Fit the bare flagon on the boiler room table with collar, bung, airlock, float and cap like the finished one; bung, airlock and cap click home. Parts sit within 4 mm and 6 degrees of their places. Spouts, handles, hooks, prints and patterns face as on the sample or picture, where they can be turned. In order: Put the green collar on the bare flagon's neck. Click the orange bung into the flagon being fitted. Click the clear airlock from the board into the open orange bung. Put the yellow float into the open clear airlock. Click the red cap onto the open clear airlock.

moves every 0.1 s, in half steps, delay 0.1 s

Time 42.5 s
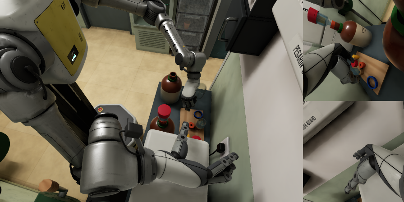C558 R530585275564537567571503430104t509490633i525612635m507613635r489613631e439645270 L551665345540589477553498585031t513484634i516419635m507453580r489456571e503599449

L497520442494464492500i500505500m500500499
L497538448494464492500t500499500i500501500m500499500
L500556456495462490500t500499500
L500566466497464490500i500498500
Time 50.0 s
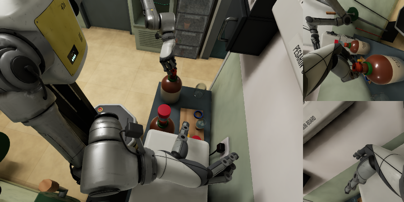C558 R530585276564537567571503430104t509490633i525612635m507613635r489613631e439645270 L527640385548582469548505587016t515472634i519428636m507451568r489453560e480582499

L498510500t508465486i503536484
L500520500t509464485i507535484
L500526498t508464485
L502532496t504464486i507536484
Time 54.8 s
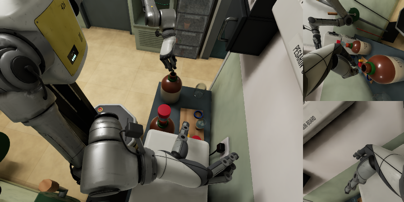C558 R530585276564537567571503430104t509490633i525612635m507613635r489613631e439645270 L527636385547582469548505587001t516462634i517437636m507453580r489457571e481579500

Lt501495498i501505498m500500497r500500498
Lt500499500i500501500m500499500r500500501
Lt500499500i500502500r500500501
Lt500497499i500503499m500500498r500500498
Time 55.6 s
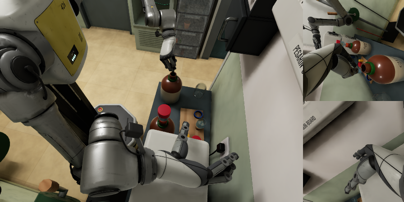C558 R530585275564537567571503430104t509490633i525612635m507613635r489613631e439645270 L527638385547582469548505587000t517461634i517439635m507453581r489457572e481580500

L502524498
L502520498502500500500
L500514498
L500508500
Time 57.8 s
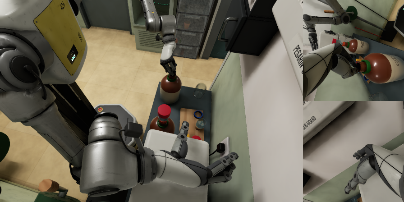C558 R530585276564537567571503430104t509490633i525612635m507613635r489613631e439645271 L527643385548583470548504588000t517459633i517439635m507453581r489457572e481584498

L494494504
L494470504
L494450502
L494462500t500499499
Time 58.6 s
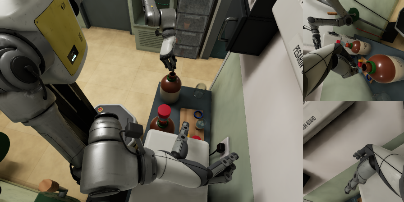C558 R530585276564537567571503430104t509490633i525612635m507613635r489613631e439645270 L527636385547583470548504587000t517460634i517439635m507453581r489457572e481579500

hold
E503500
E519502
E548505
E582508
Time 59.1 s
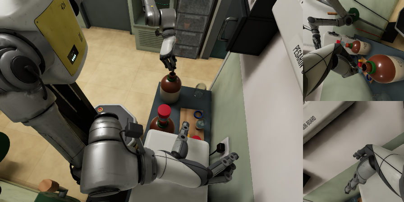C558 R530585276564537567571503430104t509490633i525612635m507613635r489613631e439645270 L527636385547583470548504587000t517460634i517439635m507453581r489457572e481579500

E612511
E632512
E638513
E630512
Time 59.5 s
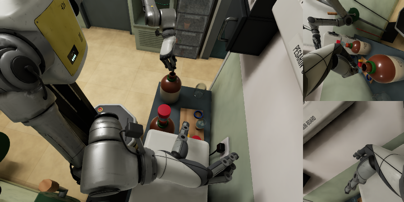C558 R530585276564537567571503430104t509490633i525612635m507613635r489613631e439645270 L527636385547583470548504587000t517460634i517439635m507453581r489457572e481579500

E609510
E576507
hold
hold
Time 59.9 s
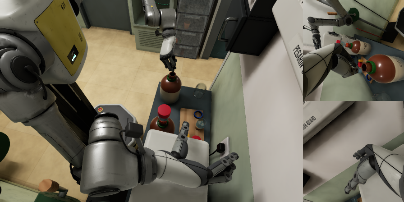C558 R530585276564537567571503430104t509490633i525612635m507613635r489613631e439645270 L527636385547583470548504587000t517460634i517439635m507453581r489457572e481579500

hold
hold
hold
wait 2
L495490519t499504500i499496500
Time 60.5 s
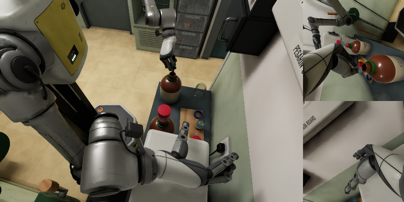C558 R530585276564537567571503430104t509490633i525612635m507613635r489613631e439645270 L527636385547583470548504587000t517460634i517439635m507453581r489457572e481579500

L488482541501500502500t499507500i499492500
L481480564507498508500t499510500i499490500
L476484580515496515500t498511500i499489501
L474490588520494519500t498511500i499489501
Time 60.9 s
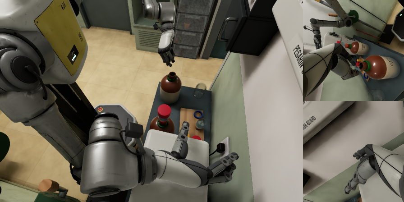C558 R530585276564537567571503430104t509490633i525612635m507613635r489613631e439645270 L524633396545585473547503588010t515468634i517431635m507453581r489457572e476573505

L473496591522492522500t499510500i500489500
L472500589525492525500
L472502585526494527500
L474506581526494527500
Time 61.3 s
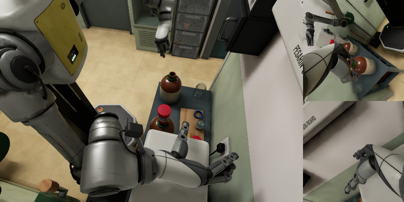C558 R530585276564537567571503430104t509490633i525612635m507613635r489613631e439645270 L517633418528596492542495590027t514479634i516419635m507453581r489457572e467560512

L476508580526492527500
L475510578526492527500
L477512577526492527500
L477516577525492525500e497488502
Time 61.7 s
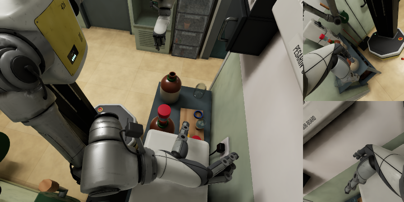C558 R530585276564537567571503430104t509490633i525612635m507613635r489613631e439645270 L512635434512599509539487591028t514480634i516418635m507453581r489457572e464557514

Re501500502 L476518580525492525500e500488500
L474520585528494526500
L475524587528494526500
L477524586524492523500
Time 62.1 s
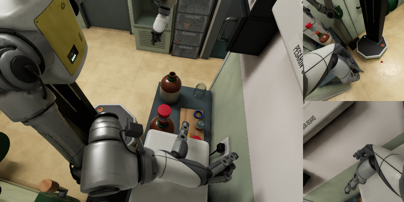C558 R530585276564537567571503430104t509490633i525612635m507613635r489613631e439645271 L505640455491595529538476589028t514480634i516418635m507453581r489457572e462554515

L478526583521494521500
L481524568517496514500
L486518549512498509500
L491510525
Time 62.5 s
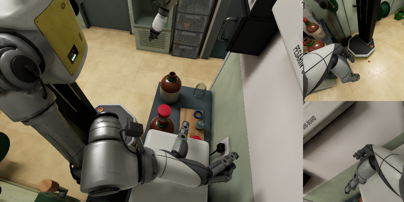C558 R530585276564537567571503430104t509490633i525612635m507613635r489613631e439645271 L501645471479590539538470588028t514480634i516418635m507453581r489457572e460555516

L498502508
L500498500503500501500
L499498498
hold
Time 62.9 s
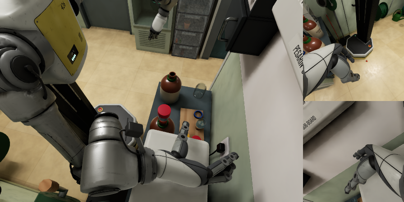C558 R530585276564537567571503430104t509490633i525612635m507613635r489613631e439645271 L501645472478589541538469587028t514480634i516418635m507453581r489457572e460556516

hold
E493500
E471498
E439494
E405491
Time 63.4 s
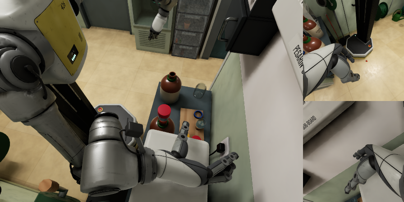C558 R530585276564537567571503430104t509490633i525612635m507613635r489613631e439645271 L501645472478589541538469587028t514480634i516418635m507453581r489457572e460556516

E379488
E364487
E363487
E377489
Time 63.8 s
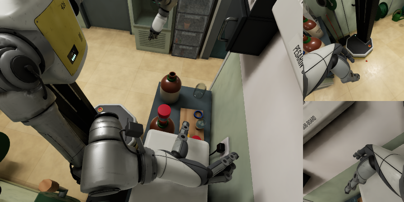C558 R530585276564537567571503430104t509490633i525612635m507613635r489613631e439645271 L501645472478589541538469587028t514480634i516418635m507453581r489457572e460556516

E403491
E438494
hold
hold
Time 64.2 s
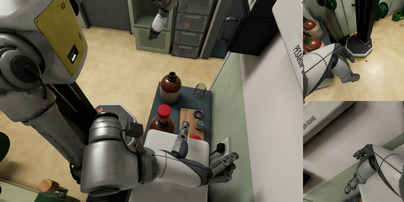C558 R530585276564537567571503430104t509490633i525612635m507613635r489613631e439645271 L501645472478589541538469587028t514480634i516418635m507453581r489457572e460556516

hold
hold
hold
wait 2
B496502499
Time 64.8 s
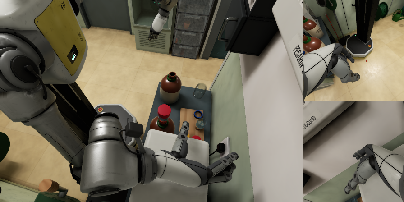C558 R530585276564537567571503430104t509490633i525612635m507613635r489613631e439645271 L501645472478589541538469587028t514480634i516418635m507453581r489457572e460556516

B488507496
B478512492
B468518488
B460523486
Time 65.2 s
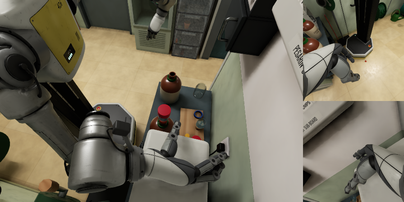C558 R520585277566537566570503429104t509490633i525612635m507613635r489613631e428645275 L495645474479589541540469586028t514480634i516418635m507453581r489457572e454555520

B453526483
B448529481
B445531480
B444532480
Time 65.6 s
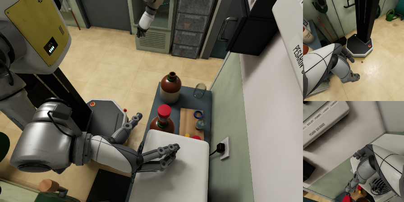C558 R492585284569537562566503425104t509490633i525612635m507613635r489613631e401645286 L478645482481589542545469584028t514480634i516418635m507453581r489457572e441556529

B445532480
B447531481
B450528482
B456524484
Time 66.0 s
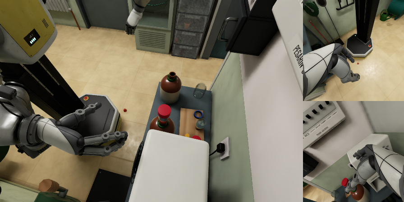C558 R464585293573537558561503421104t509490633i525612635m507613635r489613631e373645300 L461645491484589543550469581028t514480634i516418635m507453581r489457572e427556540

B464520487
B472516490
B481510493
B492504497
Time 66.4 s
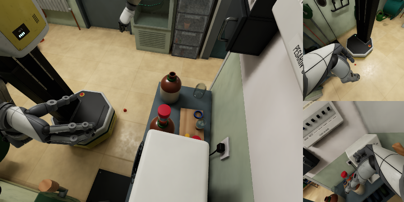C558 R448585298575537555558503419104t509490633i525612635m507613635r489613631e358645308 L452645496486589544552469580028t514480634i516418635m507453581r489457572e420556546

hold
hold
hold
hold
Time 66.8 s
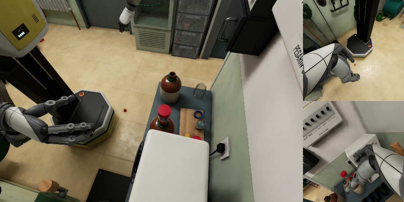C558 R449586298575537555558503419104t509490633i525612635m507613635r489613631e358645308 L453646496485589544552469579028t514480634i516418635m507453581r489457572e420556546

hold
hold
hold
hold
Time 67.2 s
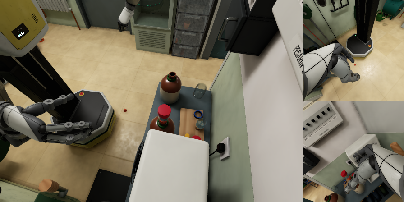C558 R448585298575537555558503419104t509490633i525612635m507613635r489613631e357645308 L452645496486589544552469580028t514480634i516418635m507453581r489457572e420556547

R498502500 L498500500
R496506500e502508500 L496506500e502510498
R496512500e502514500 L496512500e502518498
R498518498e504520500 L498518498e502524498
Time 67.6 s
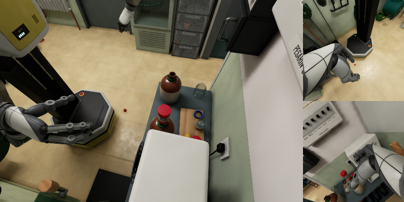C558 R448587298575537555558503419104t509490633i525612635m507613635r489613631e357647308 L452647496485589544552469579028t514480634i516418635m507453581r489457572e420558547

R498526498e504526500 L500524498e504528498
R498532498e502534500 L500532500e504536498
R498536500e500538500 L498538500e502540498
R498542500e498542504 L498542500e504544498
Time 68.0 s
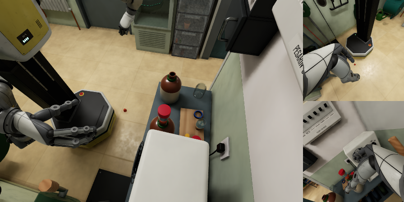C558 R448594298575537555558503419104t509490633i525612635m507613635r489613631e357654309 L452655496485589544552469580028t514480634i516418635m507453581r489457572e420565547

R496548500e495546509 L498548500e504546498
R498546498e497544506 L498544498e504544498
R498540500e502540500 L498538498e502542498
R498538500e504540500 L498536500e502542498
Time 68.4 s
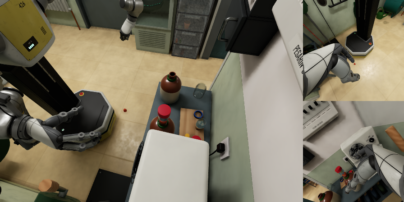C558 R448603298575537555558503419104t509490633i525612635m507613635r489613631e356661310 L452664496485589544552469579028t514480634i516418635m507453581r489457572e420572546

R498538498e502540500 L498538500e502542500
R498538498e502540500 L498538500e502542498
R498540500e502540500 L498538500e502542498
R498540500e500542502 L498540500e502544498
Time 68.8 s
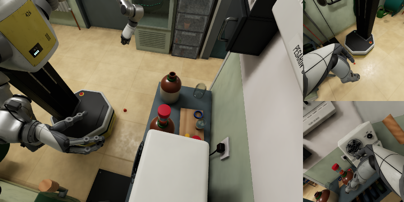C558 R448612298575537555558503419104t509490633i525612635m507613635r489613631e356670310 L452672496485589544552469579028t514480634i516418635m507453581r489457572e420581547

R496538500e502540500 L498538498e502542498
R496540498e502542500 L498538498e504542498
R498538498e504540498 L498538500e502542498
R498540500e502540500 L498540500e502544498
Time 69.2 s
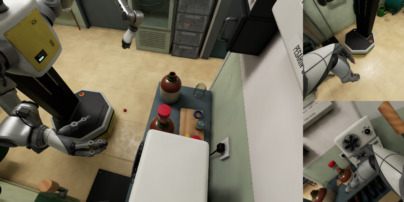C558 R448622298575537555558503419104t509490633i525612635m507613635r489613631e356682309 L452683496485589544552469579028t514480634i516418635m507453581r489457572e420592547

R498540500e502540502 L498540500e502544498
R498538500e502540500 L498538500e502542498
R498536498e504538498 L498536500e502540498
R498540498e500542502 L498540498e504544498
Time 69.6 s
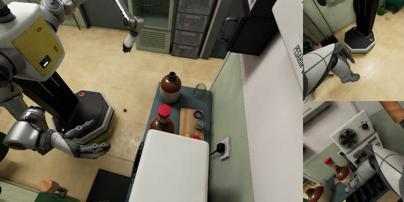C558 R448631298575537555558503419104t509490633i525612635m507613635r489613631e356691309 L452692496485589544552469579028t514480634i516418635m507453581r489457572e420601547

R498542500e500542502 L500540498e504544498
R498540500e502542500 L500538500e502542498
R498540500e502542500 L498540500e502544500
R498540500e502542500 L498540500e502544500
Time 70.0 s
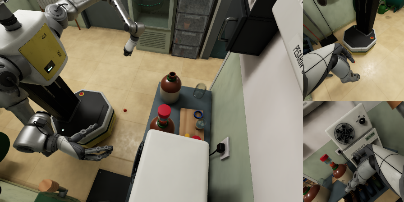C558 R448641298575537555558503419104t509490633i525612635m507613635r489613631e356700310 L452701496485589544552469579028t514480634i516418635m507453581r489457572e420611547

R498542500e500542502 L498542500e502544498
R498540498e502540500 L498540500e502542498
R498538498e504540500 L498536498e502542498
R498538500e502540500 L498538498e502542498
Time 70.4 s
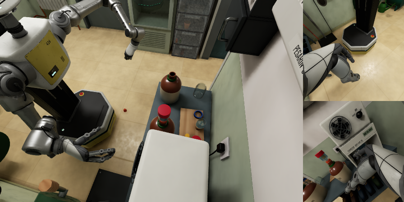C558 R448650298575537555558503419104t509490633i525612635m507613635r489613631e357709310 L452710496485589544552469579028t514480634i516418635m507453581r489457572e420620547

R498538500e502540500 L498538500e502542498
R498538500e502540500 L500538500e502542498
R498540498e500540500 L500540500e502542498
R498540498e500540500 L498540500e502542498
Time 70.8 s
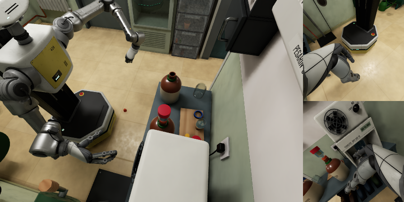C558 R448659298575537555558503419104t509490633i525612635m507613635r489613631e356718309 L452719496485589544552469580028t514480634i516418635m507453581r489457572e420629546

R498538500e502540500 L498538500e502542500
R498540500e502540502 L498538500e502544500
R498538500e502540500 L498538500e502542498
R498538500e502540500 L500538498e502542498
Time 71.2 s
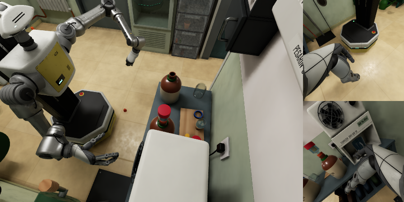C558 R448668298575537555558503419104t509490633i525612635m507613635r489613631e356727309 L452728496485589544552469579028t514480634i516418635m507453581r489457572e420638547

R500540500e502540500 L500538498e502542498
R500540498e502540500 L498538500e502542500
R498538498e502540500 L498538500e502542500
R498538500e502540500 L498538500e502542498
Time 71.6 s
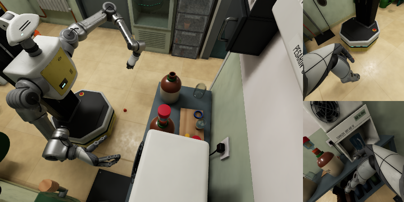C558 R448677298575537555558503419104t509490633i525612635m507613635r489613631e357736309 L452737496485589544552469579028t514480634i516418635m507453581r489457572e420647547

R498536500e504540498 L500536500e502540500
R498530500e507536493 L500530500e500538500
R498522500e507528493 L498522500e500530500
R498516500e504520498 L498516500e502522500
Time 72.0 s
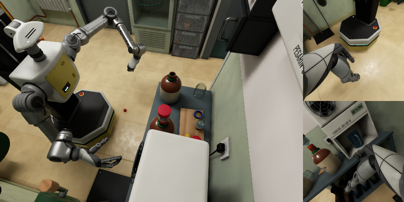C558 R448684298575537555558503419104t509490633i525612635m507613635r489613631e358744308 L452744496485589544552469579028t514480634i516418635m507453581r489457572e420654547

R498510498e500512502 L498510498
L498506498
hold
L500500500
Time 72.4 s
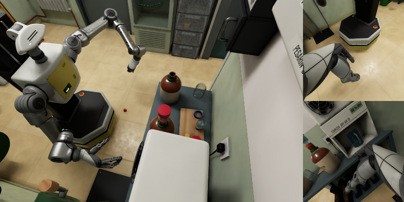C558 R448685298575537555558503419104t509490633i525612635m507613635r489613631e358745308 L452745496485589544552469579028t514480634i516418635m507453581r489457572e420656547

hold
hold
R498500500 L493520491t500501500
L485544480t500503500i500498500
L478566468498506502500
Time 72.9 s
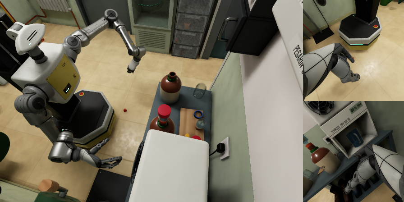C558 R448685298575537555558503419104t509490633i525612635m507613635r489613631e358745308 L451750494485589544552469579029t513480634i516418635m507453581r489457572e421659546

L471580457494510503500i500498500
L468588453492514503500
L466588452491516505500
L466588450491518505500e530564462
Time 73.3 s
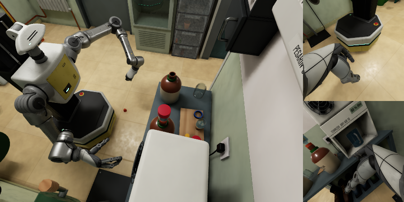C558 R448685298575537555558503419104t509490633i525612635m507613635r489613631e358745308 L444769484486590541561475575032t513482634i516416635m507453581r489457572e427673540

L466588450491520505500e527566458
L465588448489522505500
L463588448489520505500
L466588450489520505500
